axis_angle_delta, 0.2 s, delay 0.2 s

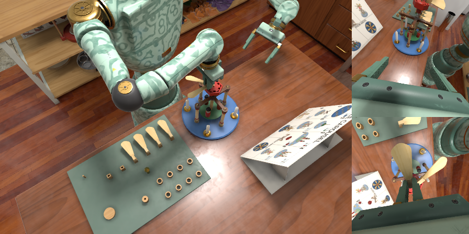R 420 -56 1017, 4 3 -100, -96 27 -3, 11. L 454 255 945, -6 -77 -63, -100 9 0, 110. Base. Camera 716 -517 1765, -35 33 -88, 75 66 -5

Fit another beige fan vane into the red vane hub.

right position: 0.0 -0.1 -0.5; rotation: -0.04 0.12 0.99 0.5; gripper: 0.0
